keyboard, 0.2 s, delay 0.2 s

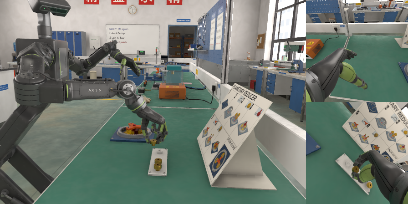R 8 328 908, 1 100 0, 98 -1 20, 18, tips 15 29 124, 23 62 125, 6 63 125, -10 42 56, -22 42 51. L -140 145 1598, 18 84 -52, -95 1 -32, 96, tips 15 12 123, 21 -106 124, 4 -106 125, -13 -107 122, -28 -104 102. Base. Camera 399, 0 20 98, 100 -2 0

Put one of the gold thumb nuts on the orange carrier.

R> a15 r4 w29 q17 x15 ring 0 1 0
